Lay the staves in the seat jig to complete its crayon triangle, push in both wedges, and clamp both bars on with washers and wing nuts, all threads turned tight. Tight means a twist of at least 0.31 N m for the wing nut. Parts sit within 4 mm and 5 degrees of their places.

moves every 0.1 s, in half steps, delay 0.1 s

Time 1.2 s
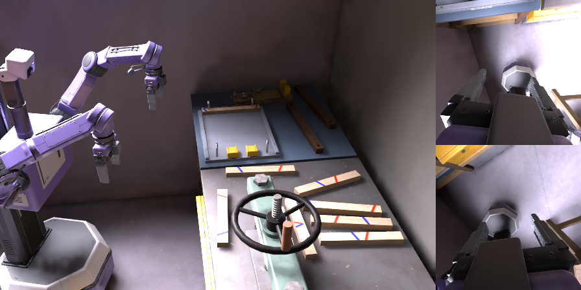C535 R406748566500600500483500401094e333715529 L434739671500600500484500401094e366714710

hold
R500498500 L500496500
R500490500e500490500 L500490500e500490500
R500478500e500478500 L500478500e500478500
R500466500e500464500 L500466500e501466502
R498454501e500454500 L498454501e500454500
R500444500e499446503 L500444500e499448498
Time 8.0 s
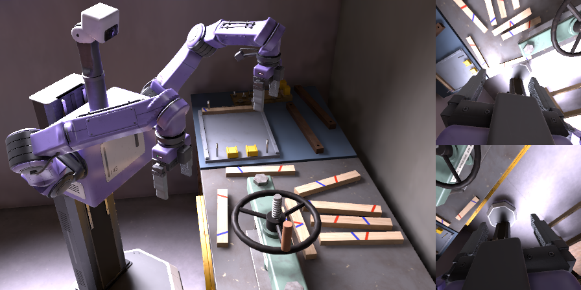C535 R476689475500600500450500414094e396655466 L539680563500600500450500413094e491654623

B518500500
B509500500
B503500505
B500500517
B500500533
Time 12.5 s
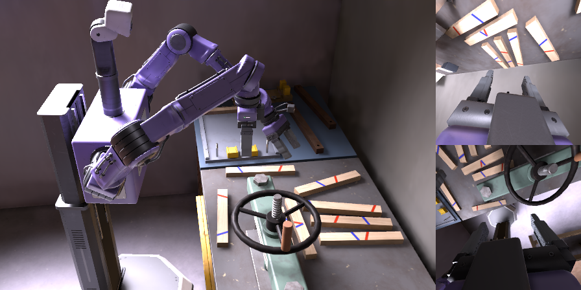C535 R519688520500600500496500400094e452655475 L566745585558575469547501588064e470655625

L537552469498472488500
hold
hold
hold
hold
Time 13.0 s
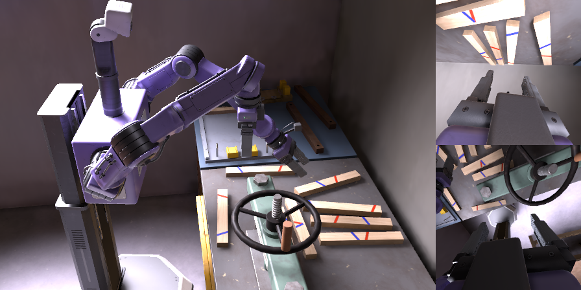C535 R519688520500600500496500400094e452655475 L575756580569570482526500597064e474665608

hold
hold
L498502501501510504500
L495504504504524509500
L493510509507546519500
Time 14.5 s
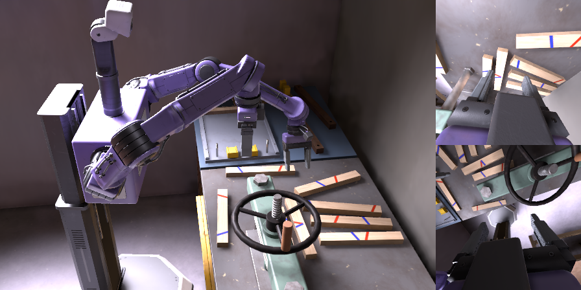C535 R519688520500600500496500400094e452655475 L569764591501596473600499500064e492688627

L497518548544608488500
L499518548542608480500
L502516546538610475500
L505514543533610468500e479438512
L507514540528608466500e476432526
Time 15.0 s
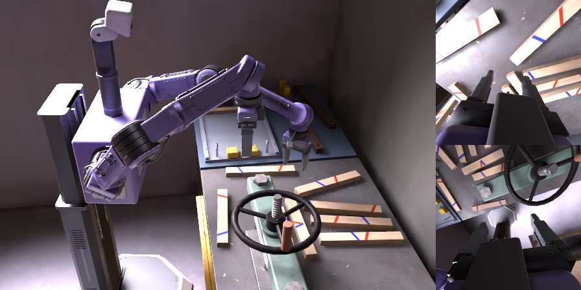C535 R519688520500600500496500400094e452655475 L569768601504600503572499431064e491685623

L509512535521602464500e474434538
L507510529514594465500e476442543
L506508521510574470500e481458541
L503504514505554479500e486472535
L502502506501532487500e493486522
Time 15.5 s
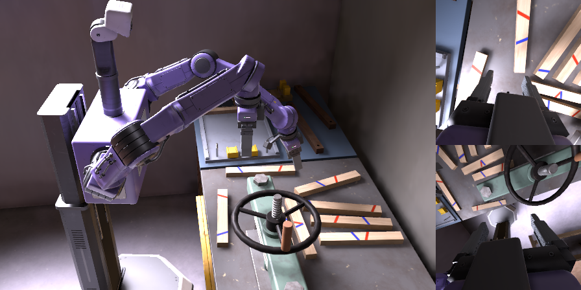C535 R519688520500600500496500400094e452655475 L571770607528596505519500402064e487676630

hold
hold
hold
hold
B500500499
B500500489
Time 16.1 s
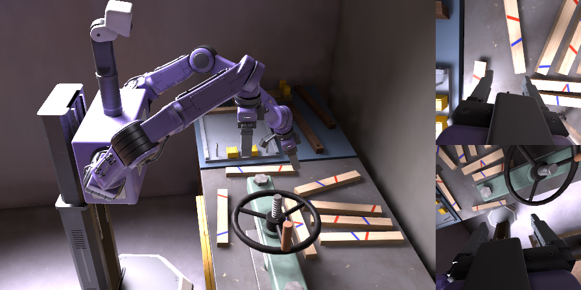C535 R519688520500600500496500400094e452655475 L571770608534594502505500400064e486674633

B500500471
R499500496 B500500453
L500498494 B500500445
B500500448
B500500462
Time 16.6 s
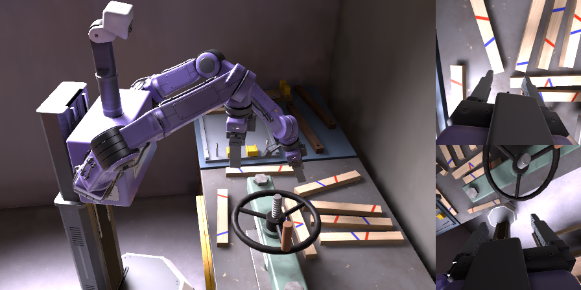C535 R510688503500600500482500402094e437655468 L575770582534594497490500400064e494674620

B500500482
R503498507 L501502508
L500502506500500500500
hold
hold
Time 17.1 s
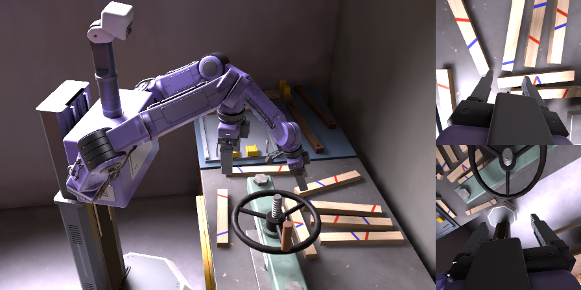C535 R508688501500600500479500402094e434655468 L575771578534594496487500401064e495674617

L499498498
hold
hold
hold
hold
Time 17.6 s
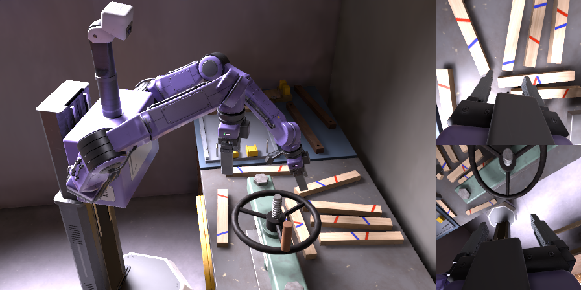C535 R508688500500600500479500402094e434655468 L575770577534594496487500401064e495674617

hold
L506512500
L516530498
L533560496
L547584495
L552602495
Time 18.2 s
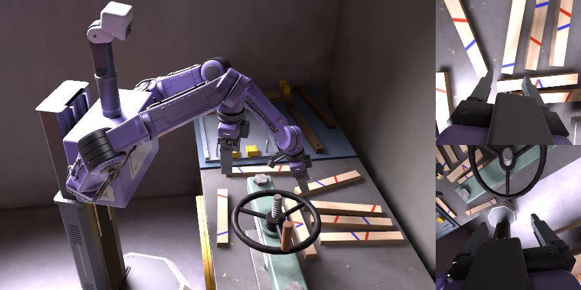C535 R508688500500600500479500402094e434655468 L579778577534594496487500401064e499681615

L549606494500498500500
L535596497
L521578499
L510554498499500498500
L504532499
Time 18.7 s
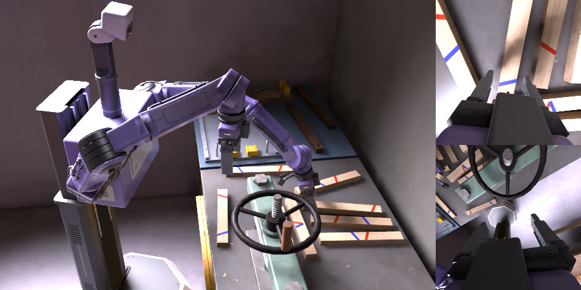C535 R508688500500600500479500402094e434655468 L586796576533594496488500401064e503700611

L502516499
hold
hold
L500500500500500500460
L500500500500500500460
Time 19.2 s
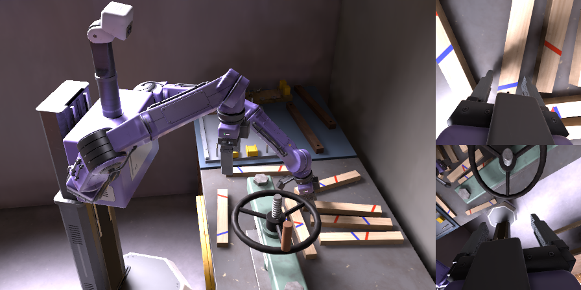C535 R508688500500600500479500402094e434655468 L586798576534594496488500401064e504702611

L500500500500500500460
L500500500500500500464
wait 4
L500496500
L498490501
L497476503
L495460508
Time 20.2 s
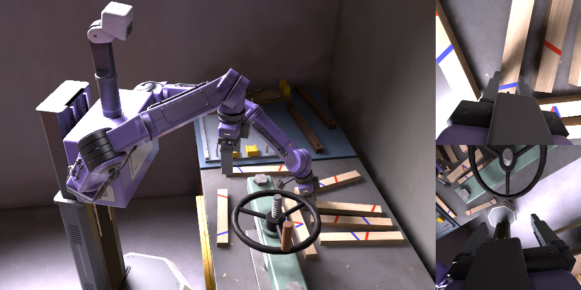C535 R508688500500600500479500402094e434655468 L586797576533594496488500401037e504701611

L488442524499498498500
L474428544
L457422572499496498500e477386558
L440420597499496498500
L427424617500494500500
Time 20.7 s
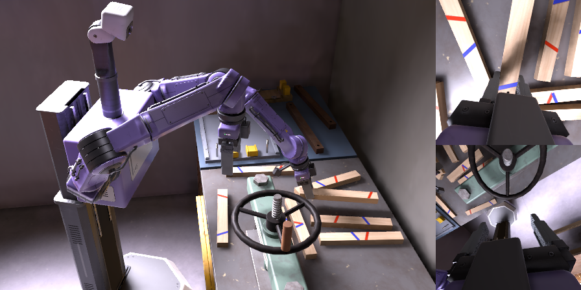C535 R508688500500600500479500402094e434655468 L582785584534594496489500401037e502689616

L418428629500494500500
L414432635500494500500
L413436638500494500500
L411440638500494500500
L410444641500494500500
